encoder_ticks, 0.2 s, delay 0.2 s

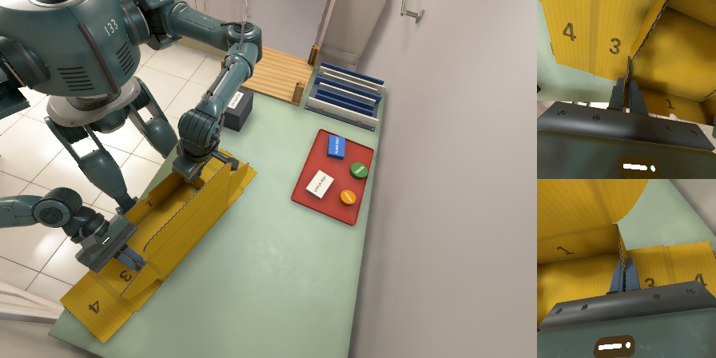R joints 75 60 -83 115 -136 54 -126, 559 -217 900, 72 17 -67, 23 -97 0, 2. L joints 98 14 -94 79 108 -92 78, 461 11 932, -17 -4 -98, 21 -98 0, 11. Torso joints 317. Base. Camera 804 -179 1554, -28 44 -85, 72 68 12
2906,2726,1108,3353,501,2668,616,2,3167,2205,981,2951,3277,1005,2933,11,317,0,0,2048

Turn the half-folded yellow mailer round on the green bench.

2900,2727,1108,3354,484,2660,625,0,3191,2430,1033,3130,3230,1058,2893,11,317,0,0,2048
